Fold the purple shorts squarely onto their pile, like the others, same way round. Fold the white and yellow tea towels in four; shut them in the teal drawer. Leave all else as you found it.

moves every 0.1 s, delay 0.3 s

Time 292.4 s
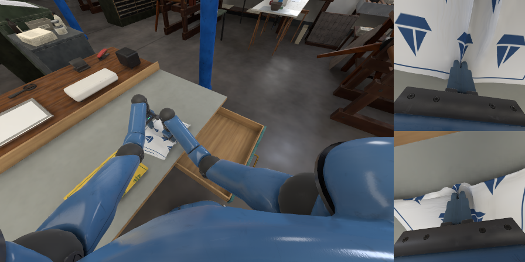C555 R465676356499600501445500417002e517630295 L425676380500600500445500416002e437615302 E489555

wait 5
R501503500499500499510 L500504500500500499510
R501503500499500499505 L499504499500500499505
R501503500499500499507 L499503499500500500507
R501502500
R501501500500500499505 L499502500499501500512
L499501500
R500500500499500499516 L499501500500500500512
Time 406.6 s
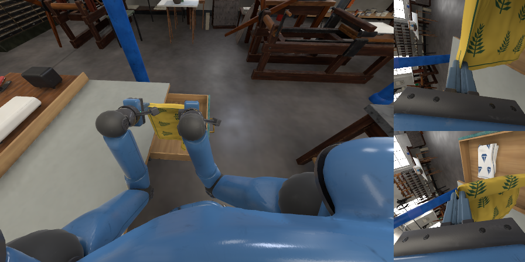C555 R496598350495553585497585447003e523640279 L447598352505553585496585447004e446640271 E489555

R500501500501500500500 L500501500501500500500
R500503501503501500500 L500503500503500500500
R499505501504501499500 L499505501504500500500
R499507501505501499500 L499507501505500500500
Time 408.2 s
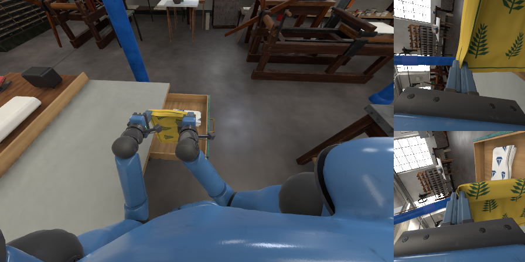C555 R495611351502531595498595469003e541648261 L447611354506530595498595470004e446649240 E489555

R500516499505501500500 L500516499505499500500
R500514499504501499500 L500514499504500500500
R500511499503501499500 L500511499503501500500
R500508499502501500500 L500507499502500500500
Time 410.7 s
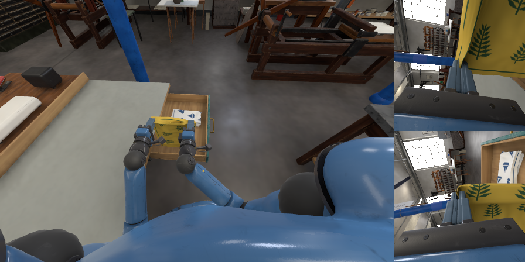C555 R495624350506514599505599486003e552650252 L447624353506516599499599484004e447649224 E489555

R500501499505500492500 L500501500502500500500
R500500499504499492500 L500501500502500499500
R501500500504499494500
R501501500503500495500 L500500500501500500500
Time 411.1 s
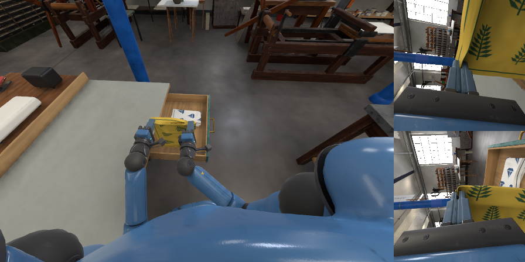C555 R495625350507506600516598493003e554650251 L447625353506513599499599487004e447649222 E489555

R501501500502500496500 L500501500501500500495
R500500500502500498500
R500499500501500499500
hold
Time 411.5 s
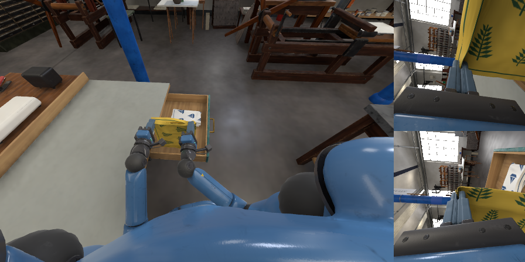C555 R495625350506501600525597498003e555650250 L447625353506511599500599489004e447649221 E489555

hold
hold
hold
hold
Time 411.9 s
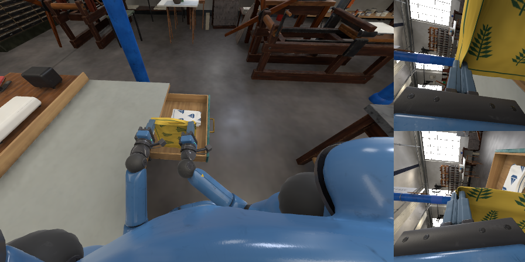C555 R495625350506500600526596499003e556650250 L447625353506511599500599489003e448649221 E489555

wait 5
R500501500 L500501500
R500503501 L500502501
R500506503499500500500 L500505503
R501509505498500500500 L500507504499500501500
R501511507498500500500 L501510506498500501500
R500512509497500501500 L501511508498500500500
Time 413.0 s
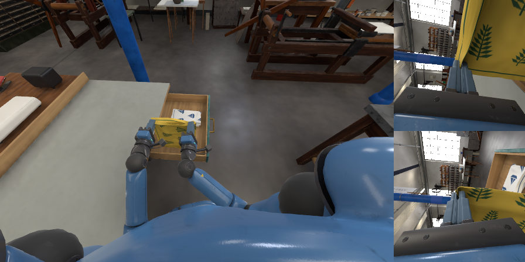C555 R495626351506500600526596499003e556650250 L447626354506511599500599489003e447649221 E489555

R500512511495500501500 L501511510497500500500
R501512512494500501500 L501510511496500500500
R502511514494500502500 L501509512496500500500
R502510515494500502500 L501509512496500500500
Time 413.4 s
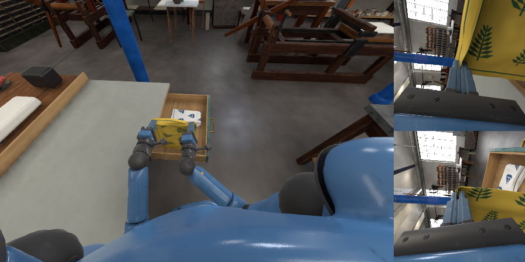C555 R496631354506504600525597494003e555650250 L447631357506514599499599486003e447649223 E489555

R501509514494500502500 L501509512496500500500
R501509513494500501500 L501508513496500501500
R501508513494500501500 L501508513496500501500
R501508512494500502500 L501509512495500500500
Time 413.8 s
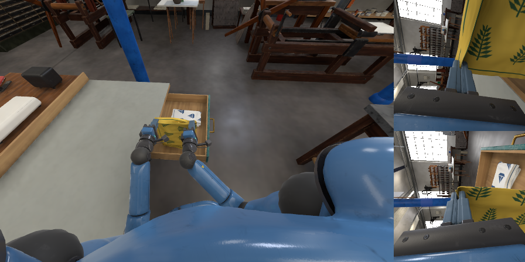C555 R496636361506513599523596486003e552650252 L447635362506520598499598480003e447650228 E489555

R501509511494501502500 L501509512495500500500
R501508511495501502500 L501508512495500500500
R501507511495500502500 L501508512494500500500
R501508511494500502500 L501509512494500501500
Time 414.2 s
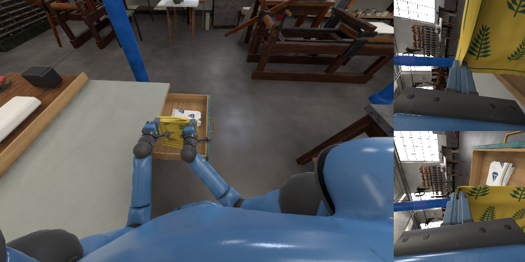C555 R497640366505523597520595477003e549649255 L448639368506527596498596473003e447649235 E489555

R501508511494501502500 L501509512494500501500
R501508510494501502500 L501508512494500500500
R501507511494500502500 L501508512495500500500
R501508511494500502500 L501509512495500500500
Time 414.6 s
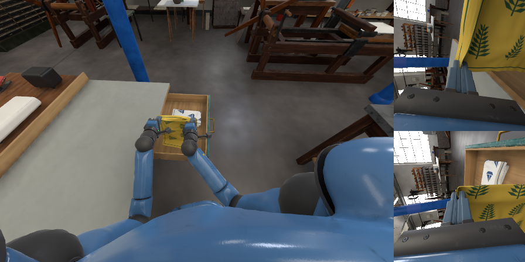C555 R497643371505531595517594469003e546649259 L448643373505535594497594465003e447649242 E489555

R501508511494501502500 L501509512494500500500
R501509510494501502500 L501509512494500501500
R501509511494501502500 L501509512495500501500
R501509511494501502500 L501510511495500500500
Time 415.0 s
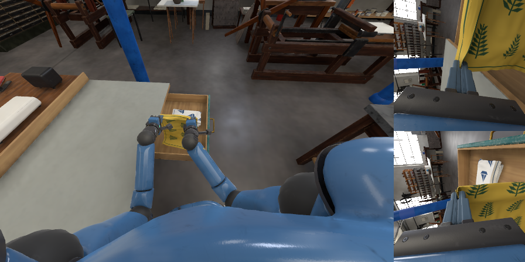C555 R497647376505539592514591461003e543648263 L449647379505542590498591458003e447648249 E489555

R501509511494501502500 L500510511495500500500
R501510511494501502500 L500509511495500500500
R500510510494501502500 L501509510495500500500
R501510510495501502500 L501509511495500500500
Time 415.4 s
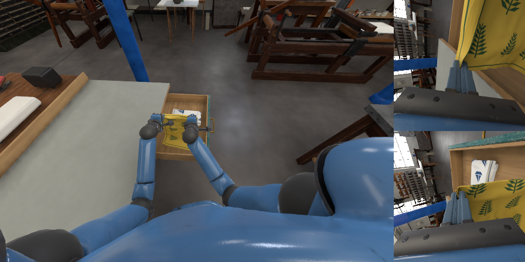C555 R498651381505548588510587452003e541647268 L449651384505549587497587451003e447646256 E489555

R501510511495501502500 L501510511495500501500
R501509511494501502500 L501510510495500501500
R501508509495501502500 L501508508496500500500
R500506507496501501500 L500507506497500500500
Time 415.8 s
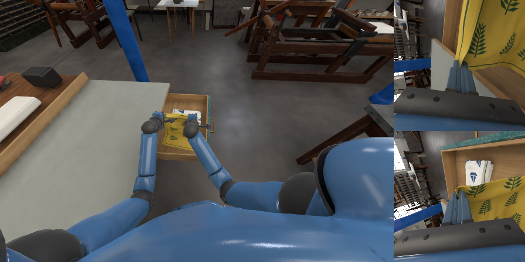C555 R498656386505555583507583445003e539646273 L449656389505556583497583444003e447644263 E489555

R500504504 L500504504498500500500
R500502502498500501500 L500502502498500500500
R501501500499500501500
hold
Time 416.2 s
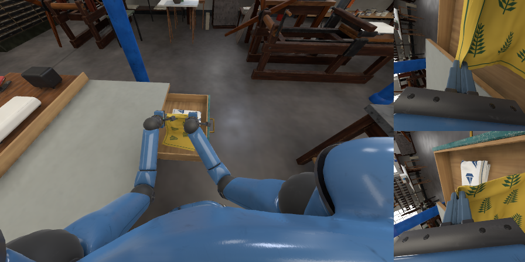C555 R498659390505561579504579439003e537644277 L450660393505560580496580440003e447642268 E489555

R500500500
hold
L500500500
hold
hold
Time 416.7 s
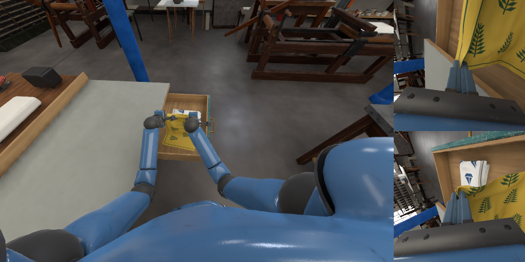C555 R498660391504561579504579438003e536644278 L450660393505561579496579439003e447641269 E489555

hold
R500500500 L500500501
R500501502499500500500 L500501502499499500500
R501503505498500501500 L500503503498499500500
R501504507498500501500 L500505504497499500500
R500505509497500501500 L501507506496499500500
R500506511496500502500 L501508508495498500500
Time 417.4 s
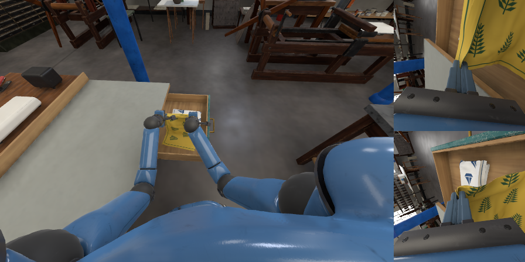C555 R498660391504562579504578438003e536644279 L450660394504562579497579438003e447641270 E489555

R501508511496500502500 L501508509495498500500
R501508511496500502500 L501509508495498501500
R501507511496500502500 L501509507495498501500
R501507511496500502500 L501508507495499500500
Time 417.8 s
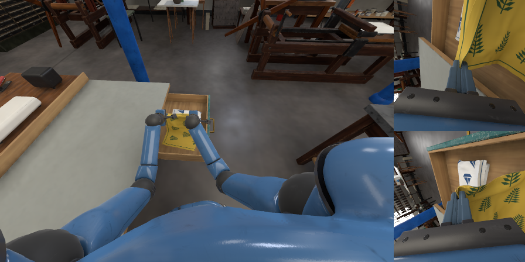C555 R499663395503565576502576435003e535642283 L450663397503566575498575434003e447639274 E489555

R501508511496499501500 L500508507495499500500
R500508511496498501500 L500508508496498500500
R501508510496498500500 L501508507495498500500
R501508510495499500500 L501508507495498500500
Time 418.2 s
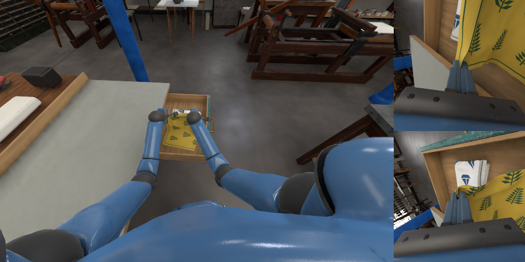C555 R499666400501570571500571430003e534640288 L450667400500572570499570428003e448635280 E489555

R500509510495499500500 L501508507495498500500
R501509510496498500500 L500508506495498500500
R501508508496498500500 L500507505496499500500
R500505506497499500500 L501505504497499499500
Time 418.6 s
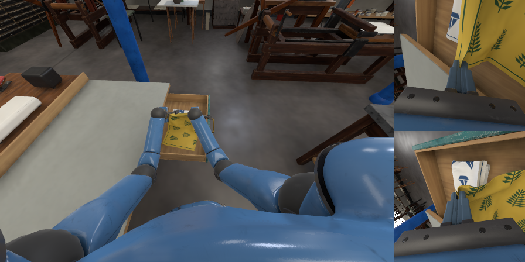C555 R499670405499575567501567425003e533637294 L450671404498576564501565424003e449631286 E489555

R500503504498499500500 L501503502498499499500
R500502502 L500501501499499500500
hold
hold
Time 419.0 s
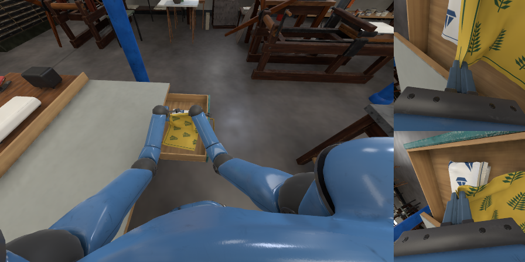C556 R500674409498578562503562422003e532634299 L451675406497580560503560420003e449627291 E489555

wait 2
R500500499 L500500499
R500500497499500500500 L500500498499501500500
R500500494498501500500 L500501497
R499500491498502500500 L499501496499501501500
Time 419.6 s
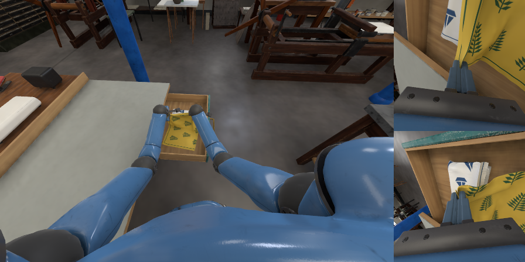C555 R499675409497579562504562421003e532633300 L451675406497581559504559419003e449626292 E489555

R499501488498502500500 L499501493498501501500
R499501486497502500500 L499501492498501500500
R499501485497502500500 L499502492498501500500
R498502485497503500500 L499502492498502501500
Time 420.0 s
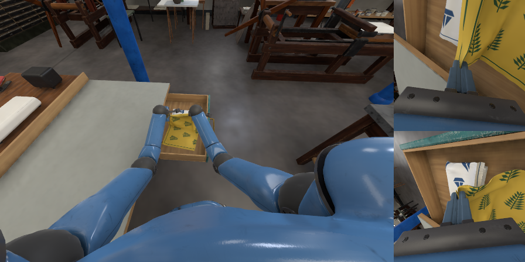C555 R499675407498580560502560420003e532634298 L451676405497581558503558419003e449626291 E489555

R498503485496503500500 L499503491497502501500
R498502486496502500500 L499503491497501501500
R498502485497502500500 L498502491498501501500
R498503485497503500500 L498502491498502501500
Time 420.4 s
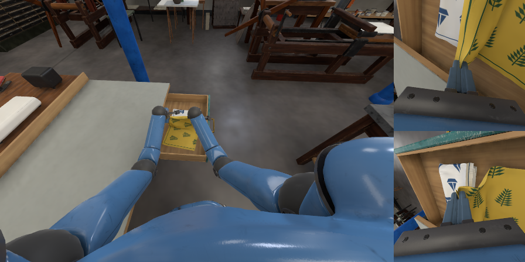C555 R499676401500582557499557418003e532636295 L450676402498583556500556417003e449628289 E489555

R498503485497503500500 L498503490497501501500
R498502486497502500500 L498503490497501501500
R498503485497502500500 L499503490498501502500
R498504485497503500500 L498502491498500502500
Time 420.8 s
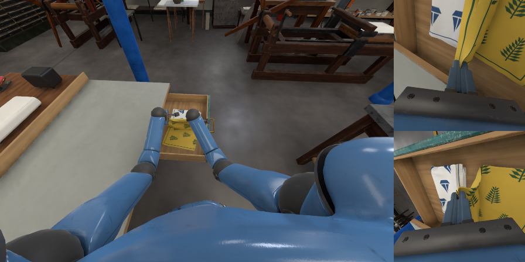C555 R498677395502585553497553415003e532637292 L450678398498585553498553415003e449630287 E489555

R498504485497503500500 L498503490497500501500
R497504486497502500500 L498503490497501501500
R497504486497502500500 L498504490498501502500
R498505486497502500500 L498504490498501502500
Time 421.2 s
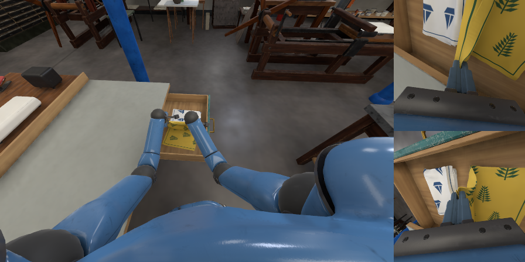C555 R497679388504587549493549413003e532639289 L449679393496587550496550413003e449632284 E489555

R498505487497502501500 L498504490497501501500
R498505487496502501500 L498505490497500501500
R498506487496502500500 L498506490498500502500
R498507488497502500500 L498506490498501502500
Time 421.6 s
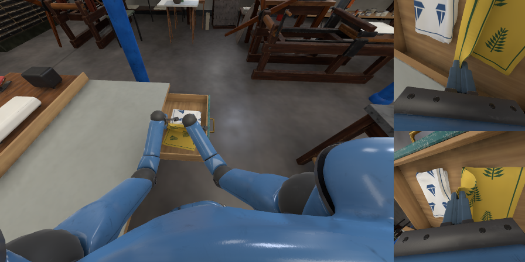C555 R496680382505589545490546412003e532640287 L448681390495588547494547412003e449634282 E489555

R498508488497501501500 L498507489498501501500
R498508488497501501500 L498508490498500501500
R498508489497501500500 L499508490497500502500
R498508489496501500500 L499509490
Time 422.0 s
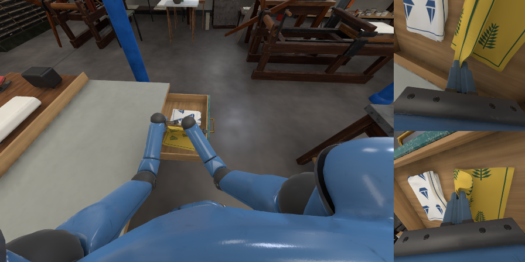C555 R495683376506591540487541410003e533641285 L447683385493590544492543410003e448635279 E489555

R498509490496502501500 L499509492498500501500
R498509491497502501500 L498508492498500502500
R498509492497501501500 L498508492497500502500
R499509492497501501500 L498509493497501501500
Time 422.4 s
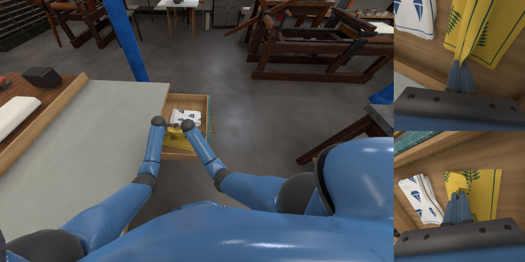C555 R494687371506593535485536408003e533642283 L446687380492591541491540409003e448637276 E489555

R499509493496501500500 L499509494498501501500
R499509493496500500500 L499509494498500502500
R498508494497500501500 L498509494497500502500
R499509495497501501500 L498509495497500501500
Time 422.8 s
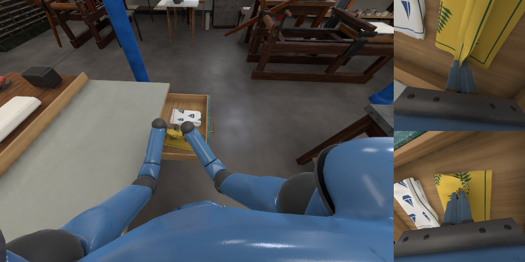C555 R493691367505595531483531407003e533642282 L445691377490592537489536407003e449638275 E489555

R499508496 L499508496498500501500
R499506497498500500500 L499506497
R500504497498500500500 L499504498499500501500
R500502499 L500502499
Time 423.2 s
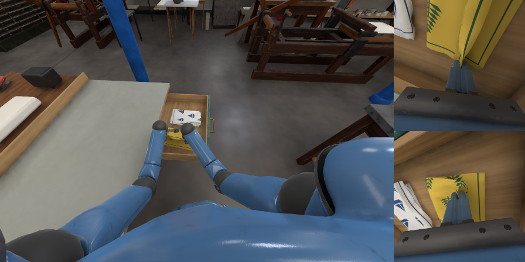C555 R493695365505596527482527405003e533642282 L445695375488593534488533406003e449638275 E489555

hold
L500500500
hold
hold
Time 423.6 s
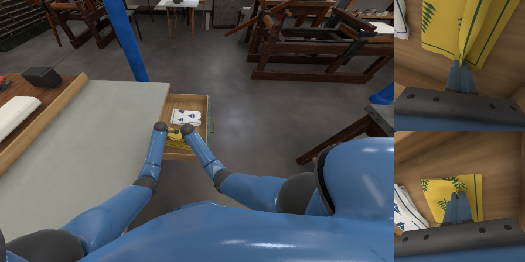C555 R492698364505597524481524405003e533642282 L444698374487594533488531406003e449638275 E489555

R500498500 L500498500
R500496500501500500500 L500496500
R501493501502501500500 L500494501501501500500
R501491502503501499500 L501492502502501499500
R501487504504501499500 L501489503502500499500
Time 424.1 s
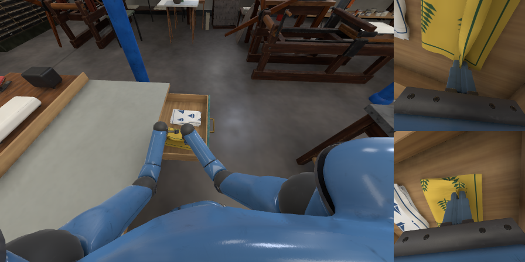C555 R492697364505597524481524405003e533642282 L444697374487594533488531406003e449638275 E489555

R501485505505501499500 L500486504502500499500
R501484507506501499500 L501486505503501498500
R501485507506501499500 L501487506503501498500
R501485508506501499500 L501487506503501499500
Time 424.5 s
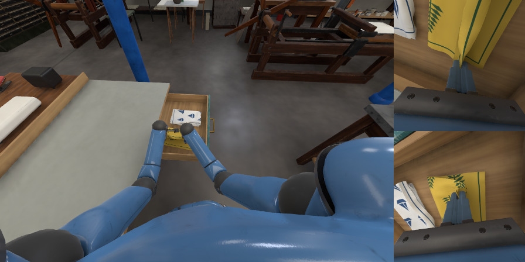C555 R493692365506595529480530407003e533642281 L445693375488593535488534407003e449638274 E489555

R501485509506500499500 L501487507503501499500
R502485510506500499500 L501488508503501498500
R502486511505501499500 L502487509504500498500
R503486513505501498500 L502488510504500499500
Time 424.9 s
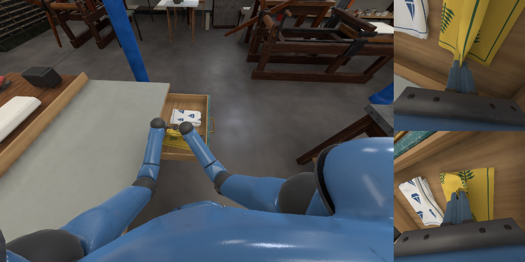C555 R493686368508592538480539410003e533643281 L445687378491591540487539409003e448638274 E489555

R503488513505500498500 L502489510504501499500
R503490513506500499500 L502489511504501498500
R503491514505500499500 L502489512504501498500
R503491515505500499500 L503491512504501499500
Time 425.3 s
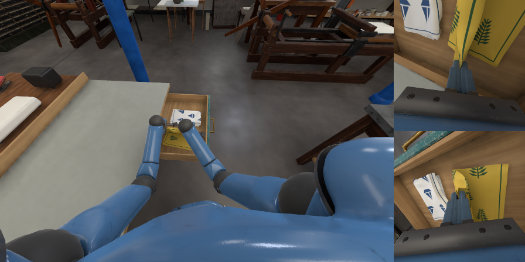C555 R494680374510589545480546414003e532642282 L446682382494589545488544411003e448638276 E489555

R503491515505500499500 L503492512504501499500
R503492516505500499500 L503493512503501498500
R504493517504500499500 L502493512503501498500
R504495517504499499500 L502493514504501498500
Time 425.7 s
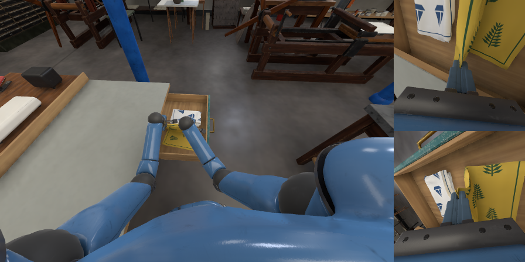C555 R495676380512585552481553417003e532641284 L447678387496586550488550414003e448636278 E489555

R503496516505499499500 L503494514504500498500
R503499516505499499500 L503495514503500498500
R504501516504498499500 L503495514503501498500
R504503516504497500500 L503497514503501498500
